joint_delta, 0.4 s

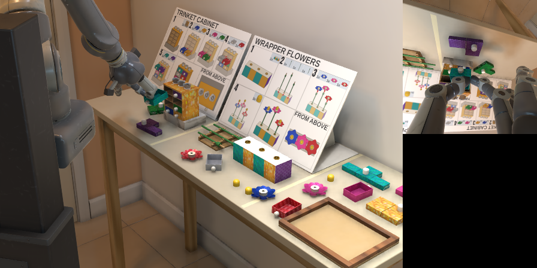R joints -31 37 -33 130 8 -16 -53, 604 -63 921, 54 -26 -80, 45 89 1, 0, tips 0 -10 175, 30 107 171, 0 9 177, -30 98 175. Torso joints 812. Base. Camera -1094 -684 1680, 86 23 -45, 25 -97 -2

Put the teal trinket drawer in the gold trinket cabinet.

R472521483496532472509500t500510495i500501500m500484492r500497501 B500500500
